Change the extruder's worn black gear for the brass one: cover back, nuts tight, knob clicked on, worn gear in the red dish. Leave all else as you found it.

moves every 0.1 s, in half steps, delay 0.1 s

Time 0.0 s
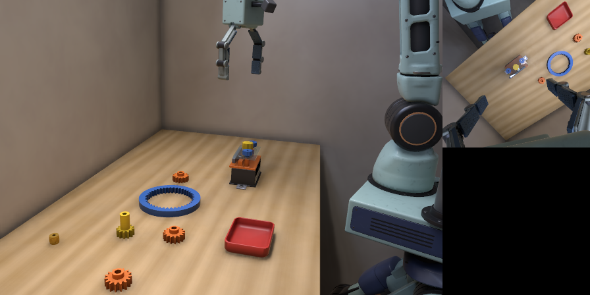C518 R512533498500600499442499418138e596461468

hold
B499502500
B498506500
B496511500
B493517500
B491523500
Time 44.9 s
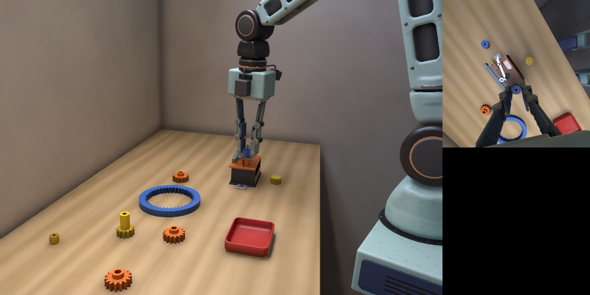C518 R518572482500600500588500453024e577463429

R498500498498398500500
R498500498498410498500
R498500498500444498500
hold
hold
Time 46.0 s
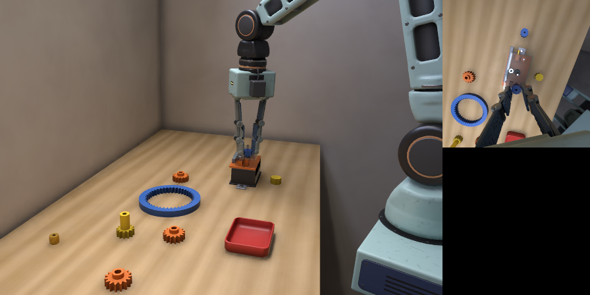C518 R518572481499600500600501509032e578463429

R502500502500610500500
R500500502500610500500
R500500500500610500500
R500502500500610500500
R502502500500610500500e491502491
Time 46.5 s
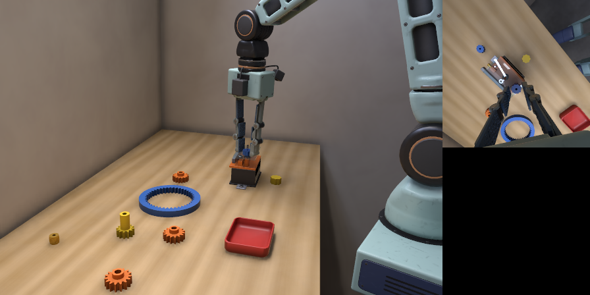C518 R518572481500600500567500426032e577463429

R500500500500612500500
R498500498500610500500
R500500502500612500500
R500500500500610500500
R500500500500610500500
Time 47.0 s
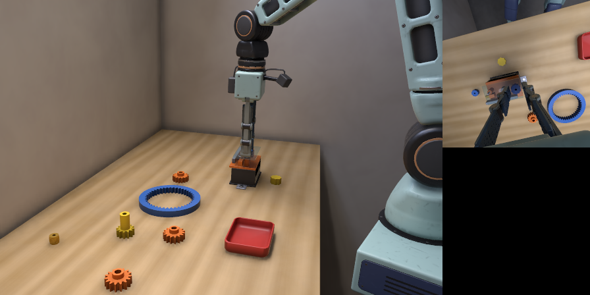C518 R518572482500600500459500409032e575463427

R500500500500610500500
R500500500500610500500
R500500500500610500500
R500500500500612500500
R500500500502612500500
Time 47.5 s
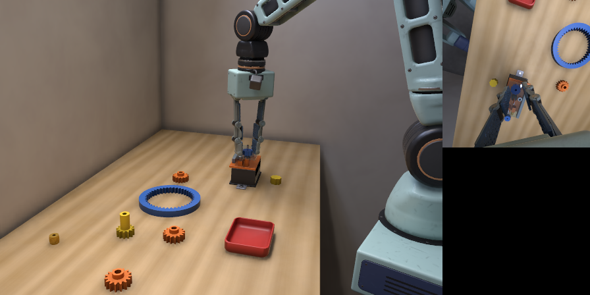C518 R518572482500600499401500489032e574464426

R500500500502610500500
R500500500500610500500
R500500500500610500500
R500500500500610500500
R502500500500610500500e491500489
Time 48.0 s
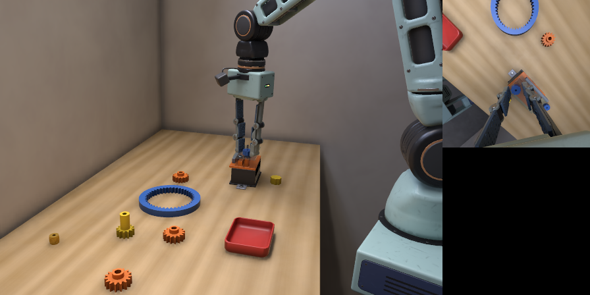C518 R518572482500600500441500581032e573464425

R500500500500608500500
R500502498500602500500
R500502500502588500468
R500500500500556500500
R500498500500516500500
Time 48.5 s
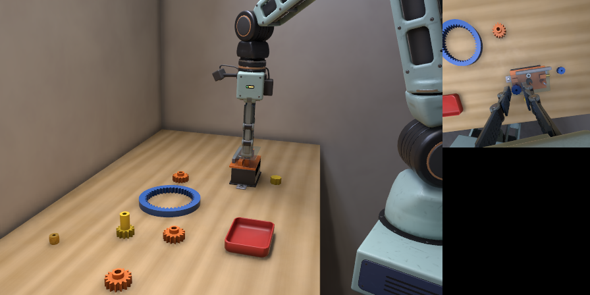C518 R518572482500600500520500598025e571464423

R500500500500466500500
R500500500500426500500
R500498500500404500500
R500498500500392500500
R500498500500390500500
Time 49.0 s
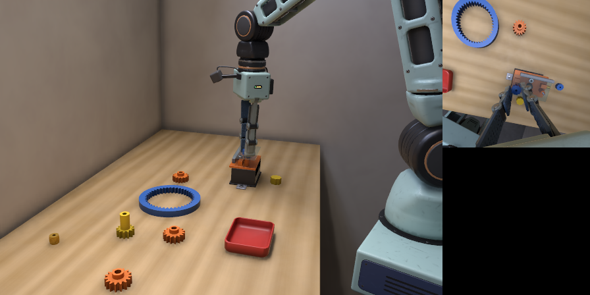C518 R518572482500600500455500589024e572464424

R500498500500390500500
R500498500500390500500
R500498500500390500500
R500498502500388500500
R500498502500388500500
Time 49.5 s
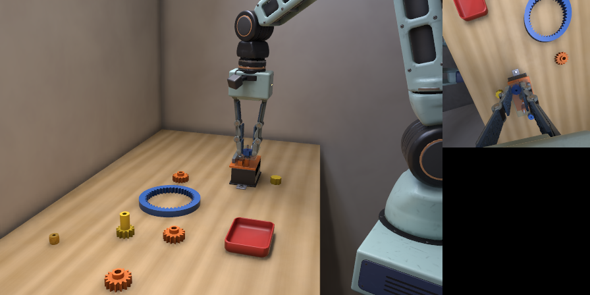C518 R518572481500600500400500506024e574463426

R498498502500390500500
R498498502500390500500
R498498502500390500500
R498498502500388500500
R498498502500388500500
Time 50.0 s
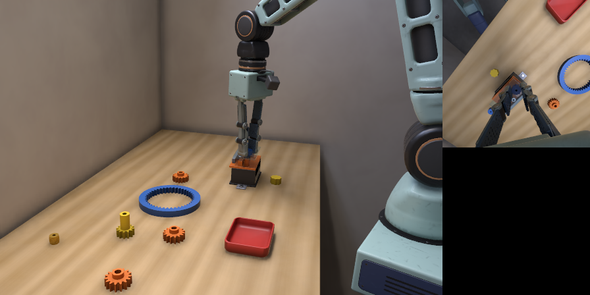C518 R518572481500600500444500417024e576463427

R498498500500388500500
R498498500500390500500
R498498500500390500500
R498498500500390498500
R498498500500388498500
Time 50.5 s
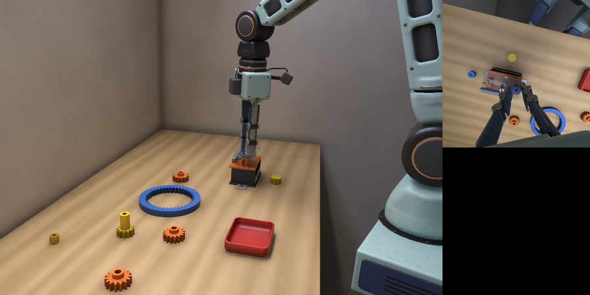C518 R518572482500600500544500410024e577463428

R498498500498388500500
R498498500498390500500
R498498498498390500500
R498498498500390498500
R498498498500396498500
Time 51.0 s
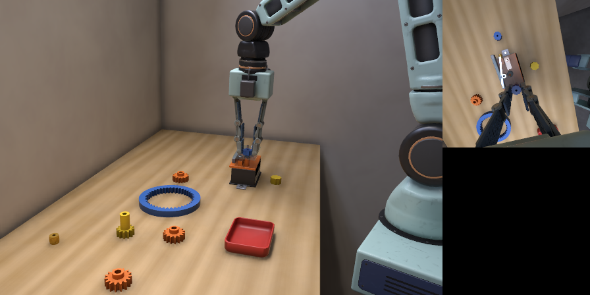C518 R518572482500600501600500493024e578463429

R498498498498412498500
R498498498498446498500
hold
hold
hold
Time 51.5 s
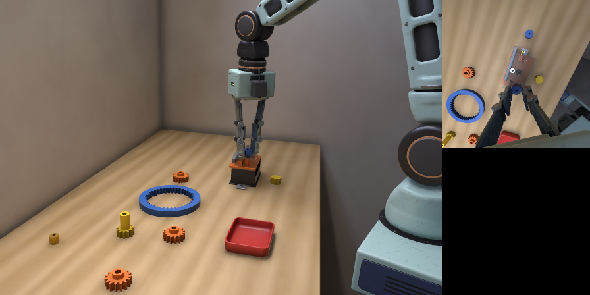C518 R518572482500600500593500536024e578463430

R500498498500538500510
R500498498500578500508
R498498498500600500500
R500500500500608500500
R502500500500610500500
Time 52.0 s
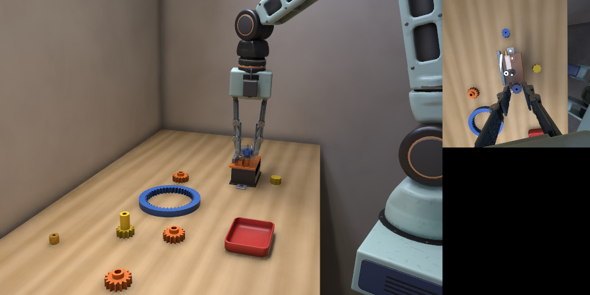C518 R518572481500600500598501479032e578463429

R502500500500612500500
R500500500500610500500
R500502500500610500500
R500502500500610500500
R500500500500612500500e489500492
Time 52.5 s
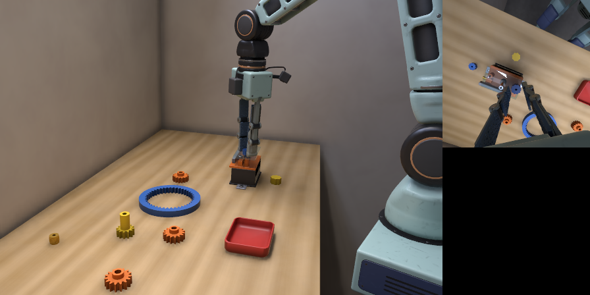C518 R518572481500600500531500405032e577463428

R500500500500612500500
R500500500500610500500
R502500502500610500500
R498500500500610500500
R498500498500610500500
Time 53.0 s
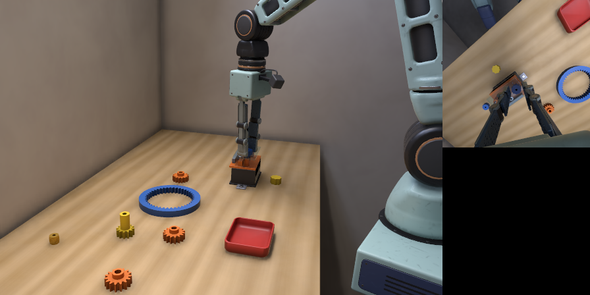C518 R518572482500600500426500433032e575463427

R500500500502610500500
R502500500502612500500
R500500500500612500500
R500500500500610500500
R500500500500612500500
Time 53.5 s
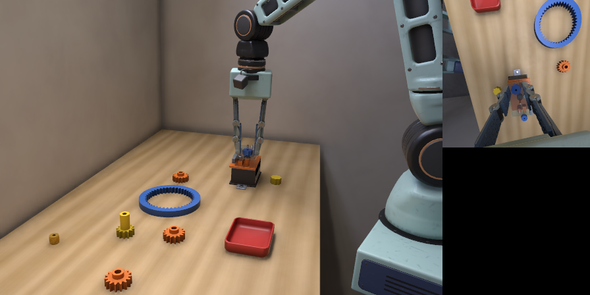C518 R518572482500600500405500531032e574463425

R500500500500610500500
R500500500502612500500
R500500500502610500500
R500500500500608500500
R500500500500602500500e489504488
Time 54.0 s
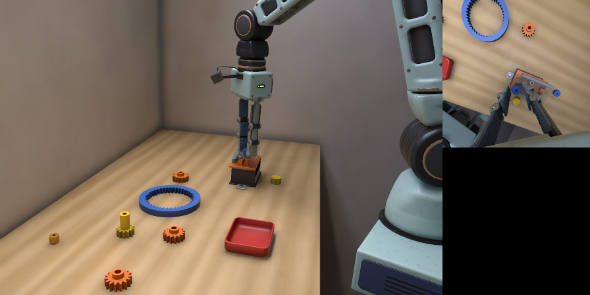C518 R518572482500600500478500598032e572463424

R500500500500588500468
R500500498500556500500
R500500500500516500500
R500500500500468500500
R500500500500426500500
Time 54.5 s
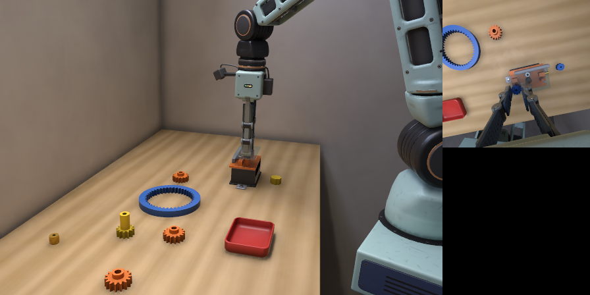C518 R518572482500600500510500599024e571464423

R500500500500402500500
R500500500500392500500
R500500500500390500500
R500500500500390500500
R500500500500388500500
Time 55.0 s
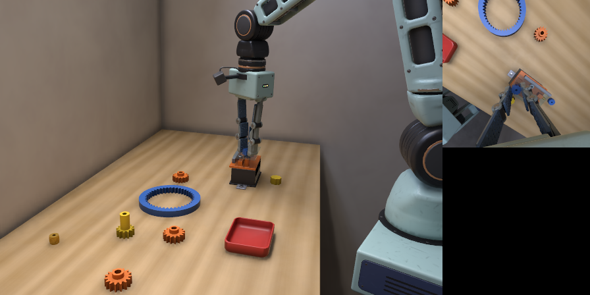C518 R518572482500600500423500563023e573464424

R500500500498390500500
R500500502498390500500
R500500502500388500500
R498500502500388500500
R498500502500390498500
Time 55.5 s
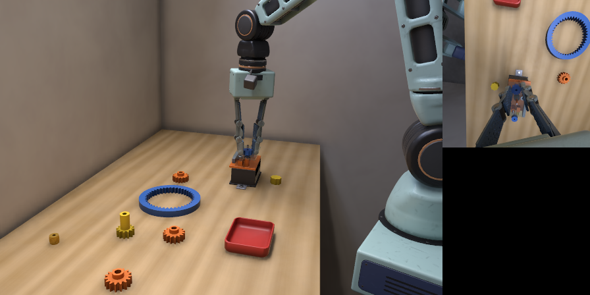C518 R518572481500600500406500465023e575463426

R498500502500390500500
R498500502500390500500
R498500500500388500500
R498500500500388500500
R498500500500390500500
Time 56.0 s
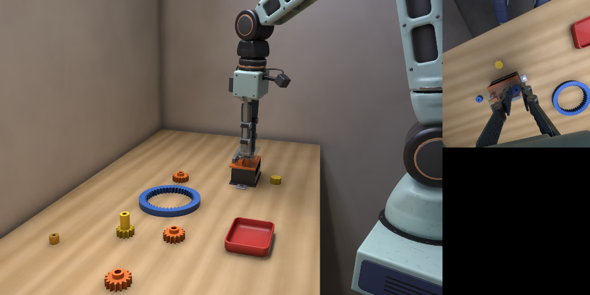C518 R518572482500600500483500401023e576463427

R498500500500388500500
R498500500500390500500
R498500500500390500500
R498500500500390500500
R498500500500388500500
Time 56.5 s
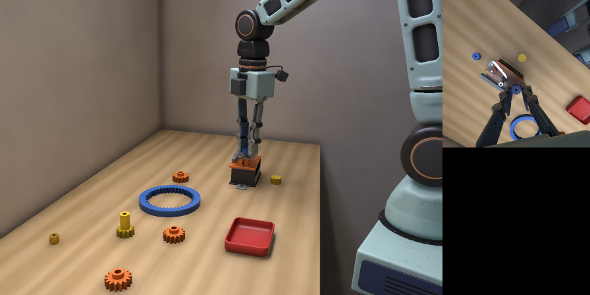C518 R518572482500600500570500428023e577463428

R498500500500390498500
R498500500500390498500
R498500500500396500500
R498500500498410500500
R498500500498444498500
